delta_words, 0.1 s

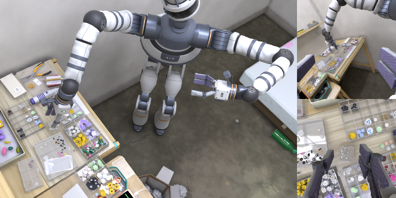R -270 1205 646, -38 91 -14, -36 0 93, 53. L 311 987 726, -96 15 23, 27 41 87, 120. Camera 1285, 11 83 54, 99 -13 0

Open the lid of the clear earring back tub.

R left 2 down 6 tipaway 1 tipright 2 L right 0
